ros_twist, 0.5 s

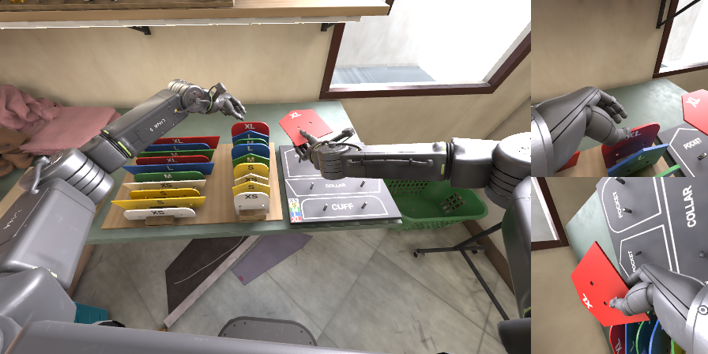R 650 -70 158, 84 53 7, 26 -28 -93, 0, tips 14 34 104, 18 46 107, 3 43 104, -10 38 102, -23 40 92. L 703 128 181, 8 -64 -76, -99 -13 -1, 14, tips 13 -26 104, 20 -53 105, 5 -53 105, -8 -33 56, -18 -33 50. Base. Head 4 51. Camera 131 6 581, 62 5 -78, 8 -100 0

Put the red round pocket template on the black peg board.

right_twist: {linear: {x: -0.015, y: -0.012, z: -0.067}, angular: {x: -0.01, y: 0.47, z: -0.42}}
right_gripper: {position: 0.000}
right_thumb: {thumb_x: 0.000, thumb_y: 0.000, thumb_z: 0.000}
right_index: {index_x: 0.000, index_y: 0.000, index_z: 0.000}
right_middle: {middle_x: 0.000, middle_y: 0.000, middle_z: 0.000}
right_ring: {ring_x: 0.000, ring_y: 0.000, ring_z: 0.000}
right_little: {little_x: 0.000, little_y: 0.000, little_z: 0.000}
left_twist: {linear: {x: 0.000, y: 0.000, z: 0.000}, angular: {x: 0.00, y: 0.00, z: 0.00}}
left_gripper: {position: 0.014}
left_thumb: {thumb_x: 0.000, thumb_y: 0.000, thumb_z: 0.000}
left_index: {index_x: 0.000, index_y: 0.000, index_z: 0.000}
left_middle: {middle_x: 0.000, middle_y: 0.000, middle_z: 0.000}
left_ring: {ring_x: 0.000, ring_y: 0.000, ring_z: 0.000}
left_little: {little_x: 0.000, little_y: 0.000, little_z: 0.000}
cmd_vel: {linear: {x: 0.000, y: 0.000}, angular: {z: 0.000}}
head: {pan: 0.00, tilt: 0.00}
